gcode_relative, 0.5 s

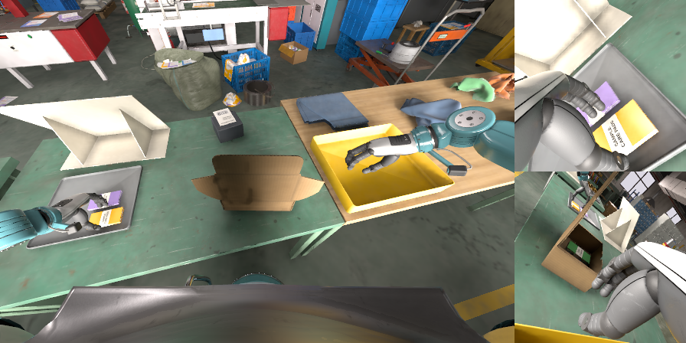R 439 -302 969, 4 26 -97, 17 95 26, 35, tips 15 22 124, 21 72 125, 4 72 125. L 341 514 841, 2 1 -100, -97 -26 -2, 64, tips 15 -7 124, 21 -86 125, 4 -86 126. Base. Head 0 54. Camera 132 0 1378, 58 0 -81, 0 -100 0

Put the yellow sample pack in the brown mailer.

T1 G91 G1 X0.0 Y0.0 Z0.0 A0.0 B0.0 C0.0 S35.1
T2 G91 G1 X-0.1 Y-0.3 Z-22.1
